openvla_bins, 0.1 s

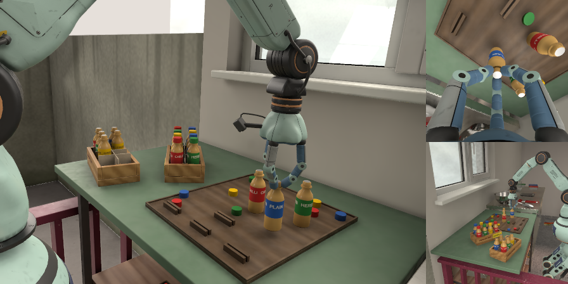R 138 82 681, -5 96 26, 61 -18 77, 13, tips 0 -15 147, 12 8 147, -12 7 146. Base. Camera 382, 6 -96 -26

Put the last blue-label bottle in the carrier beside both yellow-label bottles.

121 113 130 128 125 127 0 128 129 128 127 128 127 129 127 128 128 128 128
